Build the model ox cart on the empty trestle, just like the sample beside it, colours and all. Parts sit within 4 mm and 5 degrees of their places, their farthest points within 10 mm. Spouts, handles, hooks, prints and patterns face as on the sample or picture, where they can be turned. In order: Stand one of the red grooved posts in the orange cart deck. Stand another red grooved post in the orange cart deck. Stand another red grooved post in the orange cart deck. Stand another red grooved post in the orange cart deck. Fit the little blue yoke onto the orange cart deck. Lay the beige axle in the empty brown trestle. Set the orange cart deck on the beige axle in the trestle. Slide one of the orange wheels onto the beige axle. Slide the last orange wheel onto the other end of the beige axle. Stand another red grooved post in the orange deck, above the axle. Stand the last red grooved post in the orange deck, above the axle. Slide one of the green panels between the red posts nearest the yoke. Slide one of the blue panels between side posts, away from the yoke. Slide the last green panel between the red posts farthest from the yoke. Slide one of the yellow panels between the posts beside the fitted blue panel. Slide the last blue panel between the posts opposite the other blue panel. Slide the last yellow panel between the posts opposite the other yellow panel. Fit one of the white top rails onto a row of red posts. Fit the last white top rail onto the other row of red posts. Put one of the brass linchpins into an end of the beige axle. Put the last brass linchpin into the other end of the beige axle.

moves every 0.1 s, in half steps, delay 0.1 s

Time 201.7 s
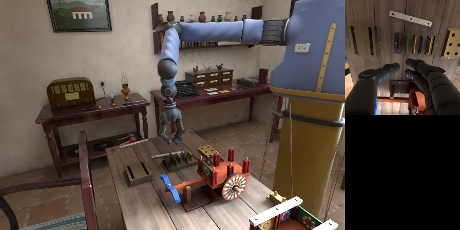C520 R492623484502600500592499539012t500482677i515517678m485516678e504487579

R479578533
R483570526e499532501
R487558521
R490540516
R496526513499500501500e504540516
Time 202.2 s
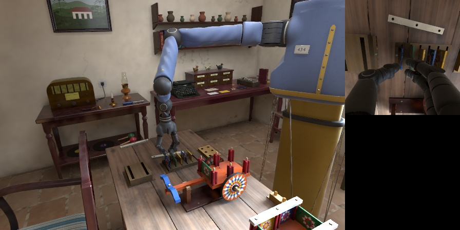C520 R486641491501600500592499539012t500482677i515517678m485516678e504495579

R499516507
R500510506
hold
hold
hold
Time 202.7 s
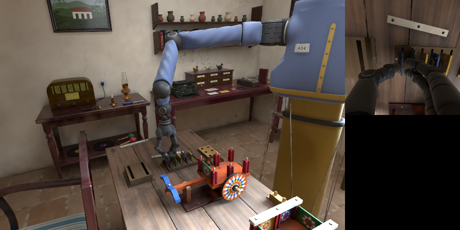C520 R485644492501600500592500539012t500482677i515517678m485516678e505499581

hold
hold
R504504499
R504512496499502501500
R503518497
R501520499
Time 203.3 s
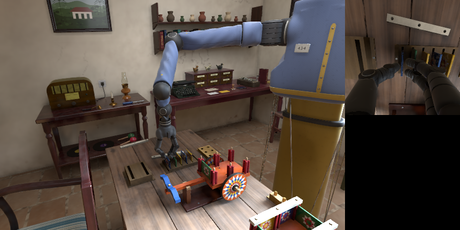C520 R486646491500600499593500538012t500482677i515517678m485516678e505500581

R503518500501498501500
R503510500
hold
hold
Rt500505500i500495500m500495500
R503498500i500494500
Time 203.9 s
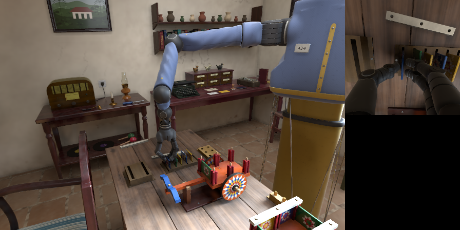C520 R485649491500600500592500539012t500482677i515516678m485516678e505502579

Rt500506500i500494500m500494500
Rt500506500i500494500m500494500
Rt500502499i500498499m500499499
Rt500505497i500495497m500496497
Rt500510495i500492496m500493496
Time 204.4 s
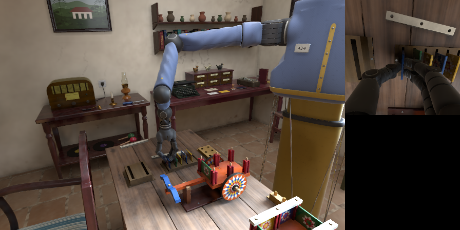C520 R485649491500600500592500539002t500487677i515511679m485512679e505502579

Rt500512494i500491496m500490496
Rm500491497
Rt500511495
hold
hold
R503484500
